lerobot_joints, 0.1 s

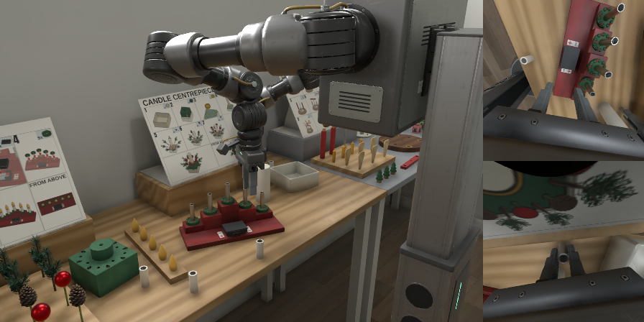R joints 69 3 -108 50 -62 -5 136, 565 -108 819, 0 0 -100, 5 -100 0, 19. L joints 85 16 -117 122 -67 -19 74, 368 135 939, 1 0 -100, 87 -49 1, 42. Torso joints 876. Base. Camera -339 942 1432, 63 -69 -36, -74 -67 -2
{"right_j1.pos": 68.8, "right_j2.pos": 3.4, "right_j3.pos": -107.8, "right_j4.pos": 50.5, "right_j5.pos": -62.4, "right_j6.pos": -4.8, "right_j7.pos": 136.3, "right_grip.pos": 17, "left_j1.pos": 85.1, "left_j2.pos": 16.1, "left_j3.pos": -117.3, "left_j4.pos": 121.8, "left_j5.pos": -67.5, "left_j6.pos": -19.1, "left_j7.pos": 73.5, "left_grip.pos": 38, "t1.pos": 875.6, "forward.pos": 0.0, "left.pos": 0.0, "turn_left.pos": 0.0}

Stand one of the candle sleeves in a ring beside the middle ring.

{"right_j1.pos": 68.8, "right_j2.pos": 3.4, "right_j3.pos": -107.8, "right_j4.pos": 50.5, "right_j5.pos": -62.4, "right_j6.pos": -4.8, "right_j7.pos": 136.3, "right_grip.pos": 0, "left_j1.pos": 82.0, "left_j2.pos": 19.2, "left_j3.pos": -120.5, "left_j4.pos": 130.2, "left_j5.pos": -68.6, "left_j6.pos": -26.7, "left_j7.pos": 77.3, "left_grip.pos": 38, "t1.pos": 875.5, "forward.pos": 0.0, "left.pos": 0.0, "turn_left.pos": 0.0}
